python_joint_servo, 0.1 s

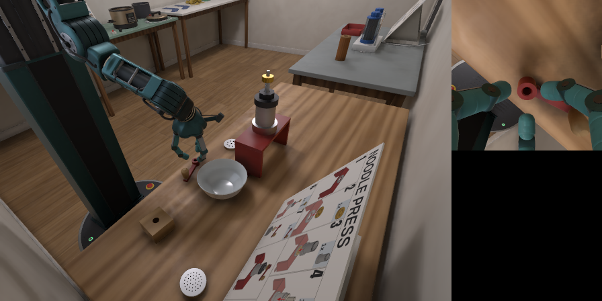R joints -3 14 59 39 -85 70, 421 87 44, 0 0 -100, 25 -97 0, 36, tips 0 -27 151, 22 13 152, -22 13 151. Torso joints 810. Base. Camera 828 -334 526, -43 64 -64, 85 53 -5
arm.servo_j([-0.049, 0.251, 1.030, 0.686, -1.478, 1.229])
arm.gripper.move(0.036)
arm.move_thumb(0.000, -0.027, 0.151)
arm.move_index(0.022, 0.013, 0.152)
arm.move_middle(-0.022, 0.013, 0.151)
torso.move(0.810)
base.move(0.000, 0.000, 0.000)

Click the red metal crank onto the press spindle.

arm.servo_j([-0.049, 0.279, 0.918, 0.694, -1.411, 1.177])
arm.gripper.move(0.023)
arm.move_thumb(0.000, -0.020, 0.149)
arm.move_index(0.013, 0.008, 0.148)
arm.move_middle(-0.013, 0.008, 0.147)
